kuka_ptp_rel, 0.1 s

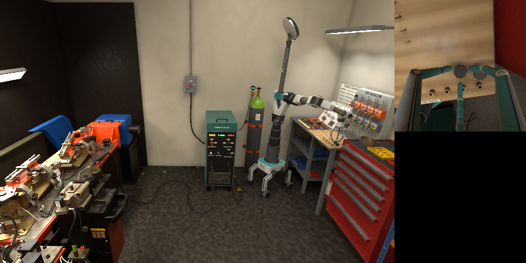R joints 66 121 -88 102 -81 67 -43, 195 -640 901, 0 0 -100, -93 -37 0, 50, tips 0 -31 200, 27 16 199, -27 16 200. Torso joints 362. Base. Camera -2081 -1893 1830, 43 83 -36, 89 -46 0

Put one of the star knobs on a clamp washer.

PTP_REL {A1 0.01, A2 -0.14, A3 -0.28, A4 -0.09, A5 -0.07, A6 -0.27, A7 0.02}
GRIP(50.3)
